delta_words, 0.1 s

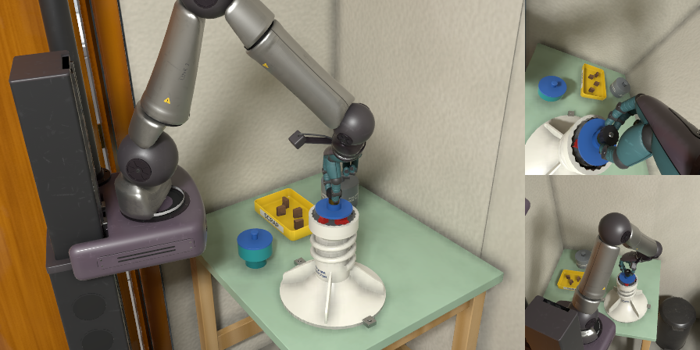R 126 658 1106, 0 100 0, -5 0 100, 27, tips 15 24 125, 24 65 125, 7 66 126, -10 40 66, -21 39 59. Base. Camera 1577, -2 48 87, 100 4 0

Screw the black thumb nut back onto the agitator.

R right 0 tipaway 0 close 18t503528491i498487496m499486494r500500497l501500497 B500500500
